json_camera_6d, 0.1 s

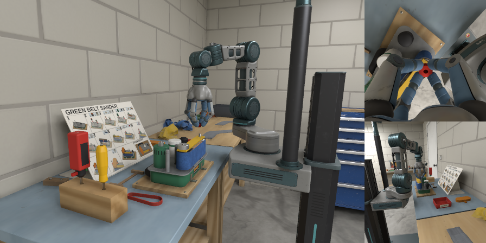R 71 4 1015, -1 99 17, 87 9 -48, 19, tips 0 -18 156, 20 0 157, 0 20 157, -19 0 157. Base. Camera 370, 1 -99 -17
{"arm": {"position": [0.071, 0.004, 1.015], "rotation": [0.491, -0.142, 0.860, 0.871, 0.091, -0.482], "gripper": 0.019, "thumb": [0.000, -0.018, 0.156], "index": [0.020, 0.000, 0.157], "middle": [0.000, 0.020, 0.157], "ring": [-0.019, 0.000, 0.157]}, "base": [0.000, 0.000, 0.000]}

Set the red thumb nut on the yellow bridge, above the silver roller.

{"arm": {"position": [0.073, 0.013, 0.997], "rotation": [0.405, -0.150, 0.902, 0.914, 0.078, -0.398], "gripper": 0.005, "thumb": [0.000, 0.003, 0.144], "index": [-0.014, 0.000, 0.134], "middle": [0.000, -0.014, 0.134], "ring": [0.015, 0.000, 0.133]}, "base": [0.000, 0.000, 0.000]}
